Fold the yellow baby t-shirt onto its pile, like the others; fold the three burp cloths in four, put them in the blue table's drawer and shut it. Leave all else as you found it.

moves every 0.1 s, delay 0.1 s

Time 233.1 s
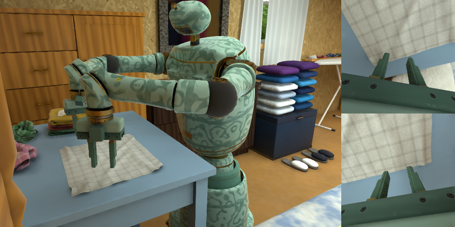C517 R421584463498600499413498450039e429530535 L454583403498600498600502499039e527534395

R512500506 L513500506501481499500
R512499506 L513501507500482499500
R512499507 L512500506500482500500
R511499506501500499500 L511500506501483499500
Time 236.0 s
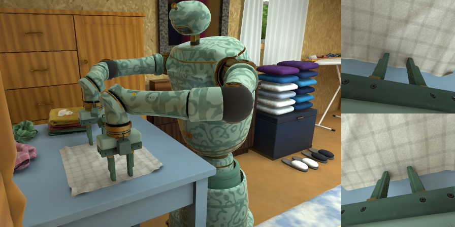C517 R430595468499600500414499450039e427536540 L464595408499600500587501550039e535537393

R500504500
R500504500500500500495 L500503500500500500495
R500503500
hold
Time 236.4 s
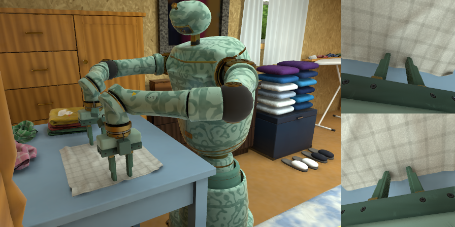C517 R430595468499600500414499450034e427536539 L464595408500600500587501550034e534537393

hold
R500503500500501500495 L500503500500500500495
R500502500
R500502500500500500495 L500503500500500500495
R500503500
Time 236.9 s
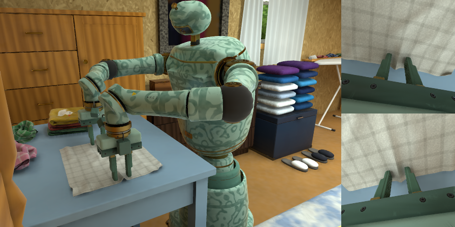C517 R430595468499600500413499450030e427536539 L464595408500600499587500550029e534537393

R500503500500500500495 L501503500500500500495
hold
R500502500500500500495 L500503500500500500495
hold
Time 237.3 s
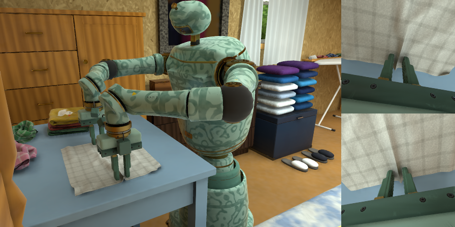C517 R430595468499600500413499450015e427536539 L464595408500600499587501550015e534537393

R500503500
L500504500
hold
L500503500
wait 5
L500504500
hold
L500503500
hold
hold
hold
L500504500
hold
L500503500
hold
hold
L500504500
hold
L500503500
hold
hold
L500504500
hold
L500503500
hold
hold
L500504500
hold
hold
L500503500
hold
hold
hold
L500504500
hold
hold
L500503500
hold
hold
L500504500
hold
hold
L500503500
hold
R500504500500500500495 L500503500501500500495
R500503500 L500504500
hold
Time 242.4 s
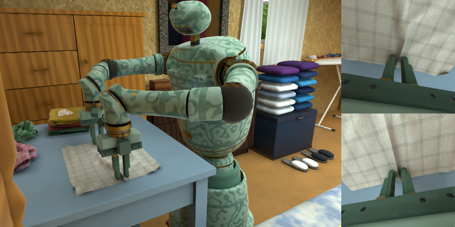C517 R430595468499600500413499450010e427536539 L464595408500600500587500550010e534537393

R499503500500500499497
L500503500500500500497
hold
R500503501500500500495 L501504500500500500495
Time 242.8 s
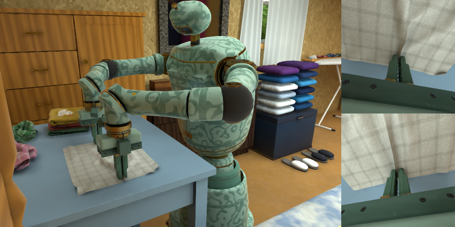C517 R430595468500600500413500450005e427536539 L464595408499600500587501550004e534537393

hold
hold
R500503500
R500503500501500500500
hold
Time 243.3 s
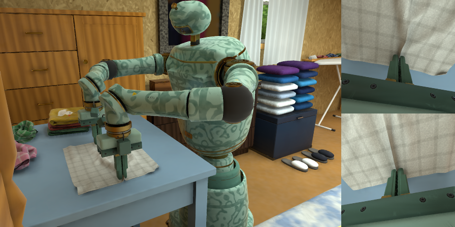C517 R430595468500600500413499450003e427536540 L464595408499600499587501550003e535537393

hold
hold
R500497501 L500497500
R500489501499500501500 L500489500500500500500
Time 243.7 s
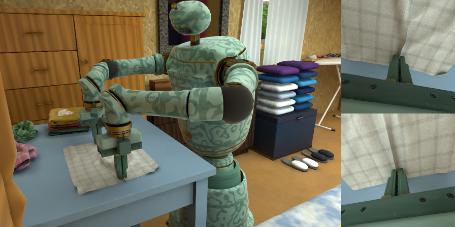C517 R430595468500600500413500450003e427536539 L464594408499600500587501550003e535537393

R499477501 L499477501
R499469501499500502500 L499469502499500501500
R498467502499500502500 L498467503499500502500
R496468502499500502500 L497468503499500502500
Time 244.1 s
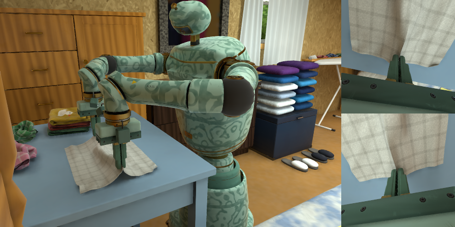C517 R429585468497600499413497450003e427531540 L464585408498600499587502550002e535533392

R493467503499500501500 L494467503499500502500
R490467505499500502500 L490467505
R487468506499500502500 L487468506499500502500
R485470507499500502500 L484470507498500502500
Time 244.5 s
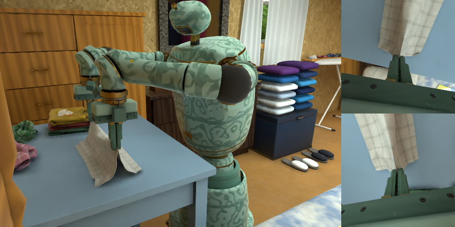C517 R425570470495600497414494450003e427520543 L459570410495600497586506550002e531524394

R483474507499500502500 L483474507498500502500
R481478508499500503500 L481478508499500502500
R477482509499500503500 L478482509499500503500
R475484509498500503500 L475484510498500503500
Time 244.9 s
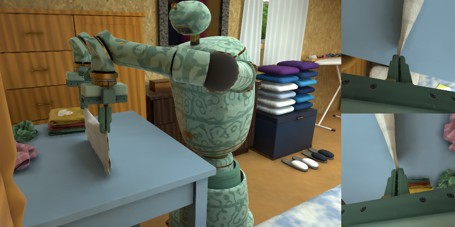C517 R417560473492600495414490450003e426516547 L451560413492600496586509550002e524519398

R474487510 L473487510498500503500
R475491510499500502500 L475490510499500503500
R479494507499500502500 L479494508499500502500
R485496505 L485496505499500502500
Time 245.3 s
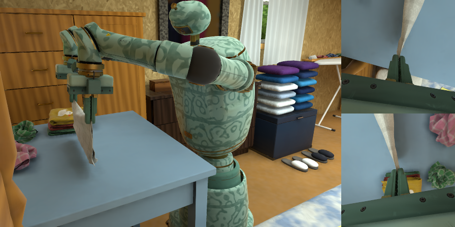C517 R407556476489599493414487450003e425515550 L441556417490599494586512550002e515516404

R492498503 L492498503
R497499502
R500499501500500501500
hold
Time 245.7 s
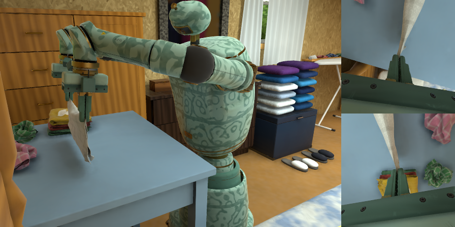C517 R404556477488599493414486450003e425516550 L439556417488599493586513550002e514516405

hold
R501500500
hold
hold
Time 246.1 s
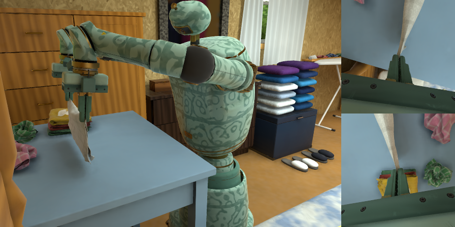C517 R404556477488599493414486450003e425516550 L439556417488599494586513550002e514516405

hold
hold
hold
hold
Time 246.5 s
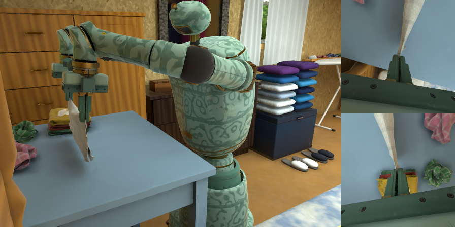C517 R404556477488599493414486450003e425516550 L439556417488599494586513550002e514516405

hold
hold
hold
hold
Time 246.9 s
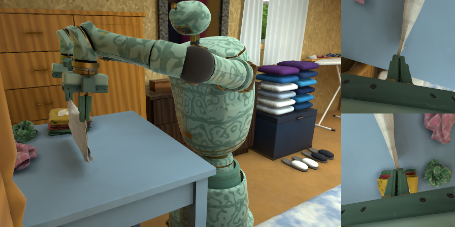C517 R404556477488599493414486450003e425516550 L439556417488599494586513550002e514516405

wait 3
R502506501 L502505501
R505512502 L505512503
R511518505499500501500 L510518506499500501500
R516518509498500502500 L516519509498500502500
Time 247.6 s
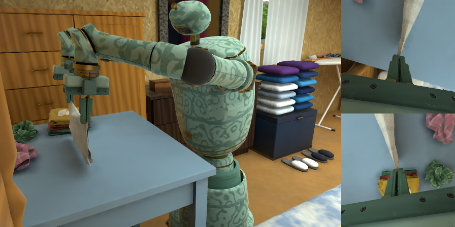C517 R405559478488599493414486450003e424518552 L440559418488599493586514550002e515519403

R521518512498500503500 L521519512498500503500
R523517513498500503500 L523518514499500503500
R523519513498500503500 L523518513499500503500
R522519513498500502500 L522519512499500503500
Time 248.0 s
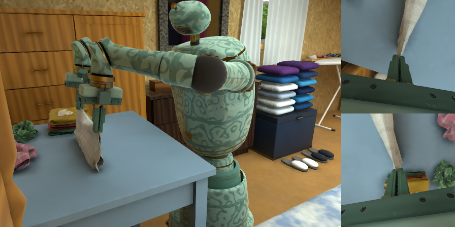C517 R413566482484598490415481451003e422521558 L447566422484598490585518549002e521522399

R521519513498500503500 L522519512498500503500
R521519513498500503500 L522520513498500503500
R521519512498500503500 L522519513498500503500
R521519512498500503500 L521519512498500504500
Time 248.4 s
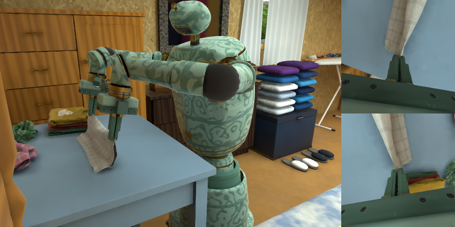C517 R423576488479597487416475452003e420525566 L457576428479597487584524549002e529527395

R521519512498500504500 L521520512498500504500
R521519512498500504500 L521520512498500504500
R521519512498500504500 L521519512498500504500
R521519512498500504500 L521518512498500503500
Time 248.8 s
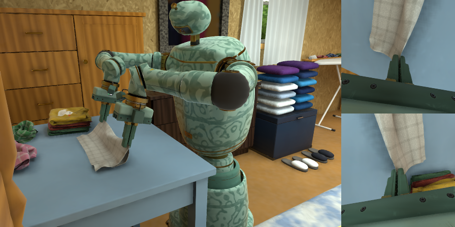C517 R430583492474595484417470452003e420528568 L465583432474595485582530548002e533530393

R520517511498500504500 L520517511498500503500
R518515510498500503500 L518515510498500503500
R514511508499500502500 L515512508499501503500
R510508506499500502500 L510507506
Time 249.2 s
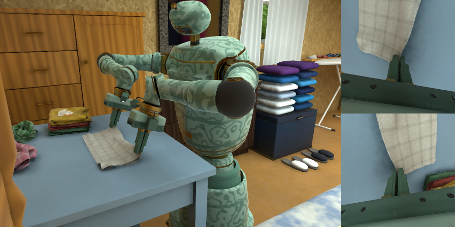C517 R438590496469593482419464453003e420531569 L473590437470593482581536547002e536534392

R506504503 L506504503
L502501502499500500500
hold
hold
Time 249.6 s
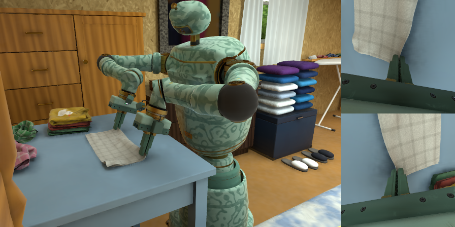C517 R441593498468593481420462454003e420532568 L475593439468593481580537546002e536536392

hold
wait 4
R504497504500500500522 L505498502500500500522
R508492507501500499527 L509494504501499500527
R508481506503500497500 L509481504502499498500
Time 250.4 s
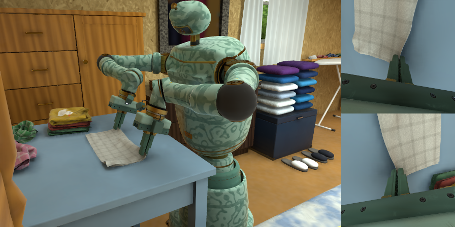C517 R442592499468593481420463454020e420531569 L476592439468593481580537546026e537535392

R506471503503501495504 L505471504503501495504
R505473500502506493500 L496473502503506493500
R506482498500511492504 L488481500502512493504
R508489494498514492500 L478488497502516493500
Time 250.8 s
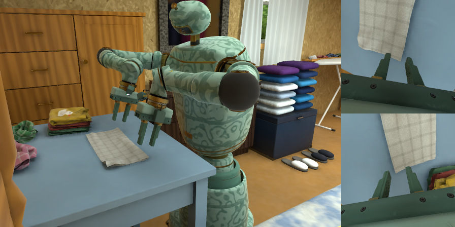C517 R444582500475596485414471457038e421522568 L477582440474596486585530543038e536528392

R510491492498516492504 L469491496501517493504
R511492490498517492500 L463493496501517493500
R511495489498516492500e502496488 L462494496501517494503
R510497488498516493500e502498487 L466496499502517494500
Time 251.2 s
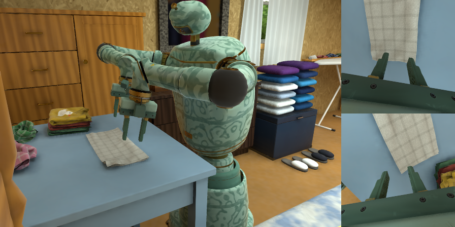C517 R448579497482597487405479476042e422518565 L466579439481598493595521525041e530528394

R510498488498517494500e502498487 L471498502501517495500
R508499487498518495500e503495486 L475499504501518496500
R508500486498517496503 L477500505501518497500
R507500485499517497500 L479501507501518497500
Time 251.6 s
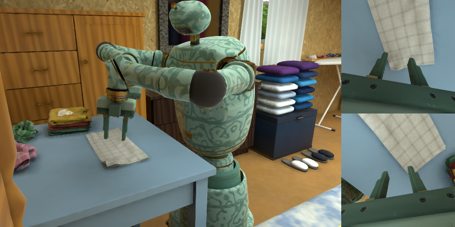C517 R452578491488599488401488504042e423516558 L452578439489599500599511497044e517531401

R506500484499518497500 L479500508501518497500
R506500483499518497500 L481500509500518496500
R505500483499518496500 L482500510500518496500
R505500483499517496500 L484500511501517497500
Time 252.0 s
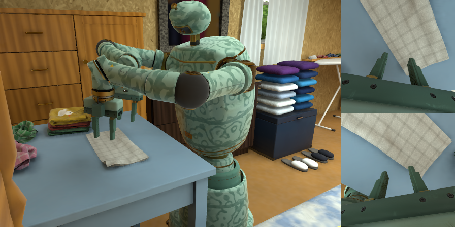C517 R454579484489599491405493529045e426514550 L443579442495600504596506471044e507532407

R505500484498517497500 L486500511501517497500
R504501485499518498500 L490500511501518497500
R503501486499518498500 L493501511501518498500
R502502487499518498500 L494502511500518499500
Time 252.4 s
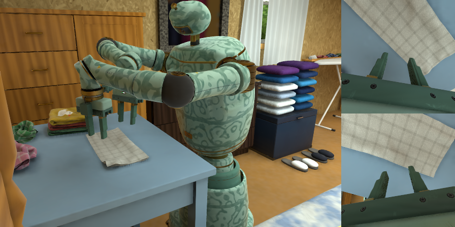C517 R456579477492599492415497553045e429511544 L437579447501600506585502447044e501534414

R502503488500518498500 L495503511500518499500
R501504489500518499500 L495504512500518499500
R501505488500518499500e506501487 L496505510500518499500
R501506489500517499500 L496505509500517499500
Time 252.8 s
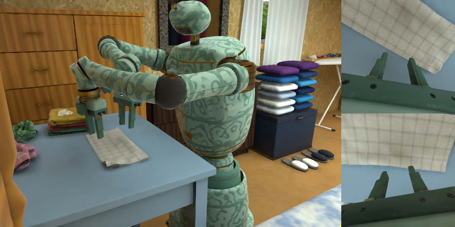C517 R456580472492599494430499571045e431510539 L435580451504600506571501429044e498535417

R500506491500515499500 L497505508500515499500
R500504494500512500500 L498504506500512499500
R500502496500508500500 L499503505500508500500
R500501498500504500500 L499501502500504500500
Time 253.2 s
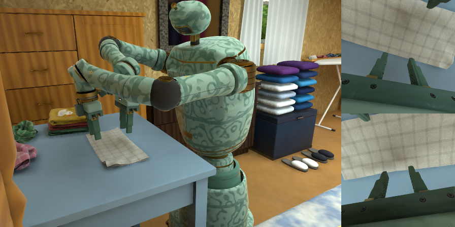C517 R456583468492600496448499586045e434511534 L434583454507600504552500415044e494538422

L500500501
hold
hold
R501499500
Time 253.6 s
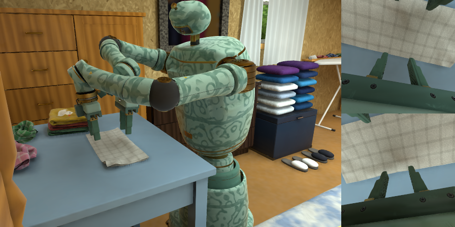C517 R456583468492600496450499587045e434511534 L434583454507600504550500414044e494538422

hold
R501499500
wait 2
R501505500 L501506501
R501512500 L502513501
R501516499499500500500 L502517501
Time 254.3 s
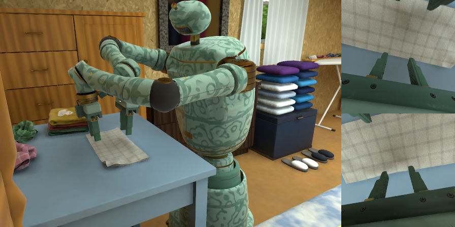C517 R456586468492600496450499587045e434512534 L434586454507600504551500414044e494540422

R501516499 L502516501
R502515500 L502515501
R502514500 L503514501
R501509500 L502509500
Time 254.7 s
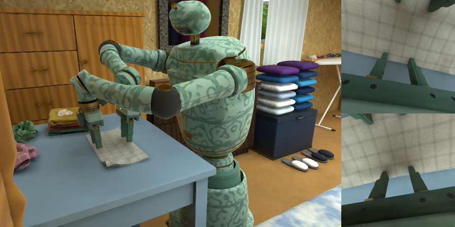C517 R457592467492600495450500587045e433516532 L435592455507600504551500414044e495545422

L501503500500501500500
hold
hold
hold
R500501500500500499500 L501501500
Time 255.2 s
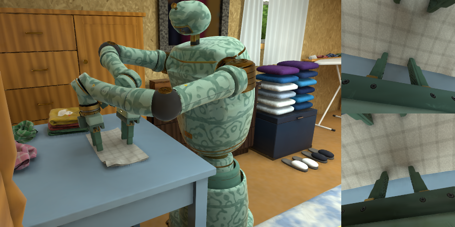C517 R457593467492600495450500587045e433517532 L435593455508600504550500413044e495545422

R500503500 L501502501
R500503501 L501503501
R500503501 L501503501
R500503500 L501503500
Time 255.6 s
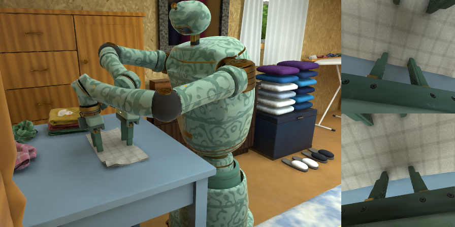C517 R456594467493600495450501587045e432518532 L435594455507600504550500413044e495546422

R500503500 L501504500
R500503500 L501503500501499500500
R500503500500500500494 L501503500501499500495
hold
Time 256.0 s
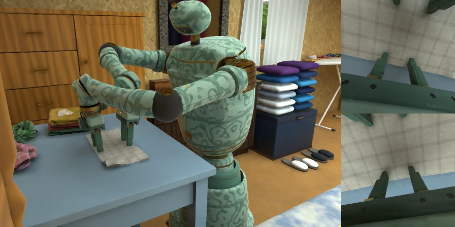C517 R456595467493600495450501587039e433518532 L435594455507600505550501414040e496546421

L500503500500500499497
hold
R500502500500500500495 L500503500500500500497
hold
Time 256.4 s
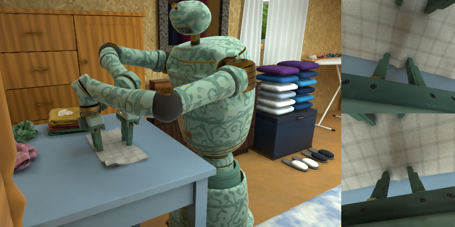C517 R456595467493600495450501587034e433518532 L435594455507600505550501414034e496546421

R500503500500500500497 L501503500500500500497
hold
R500502500500500500497 L501503500500500499497
hold
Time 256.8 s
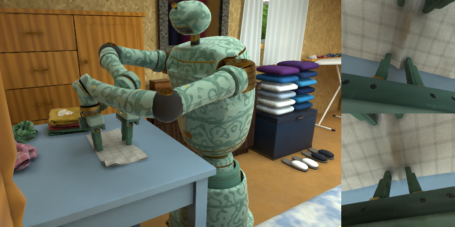C517 R456595467493600495450501587029e433518532 L435594455507600505550501414029e496546421

R500503500500500500497 L500504500500500500497
L500504500500500500500
R500502500500500500497 L500503500500500499496
hold
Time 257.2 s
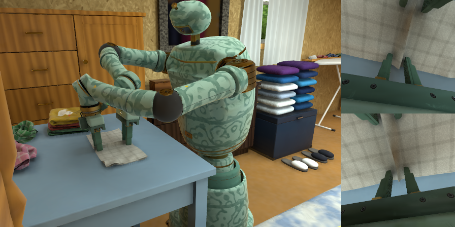C517 R456595467493600495450501587023e433518532 L435594455507600505550501413022e496546421

R500503501500500500497
hold
R500503500500500500496 L501504500500500500495
hold
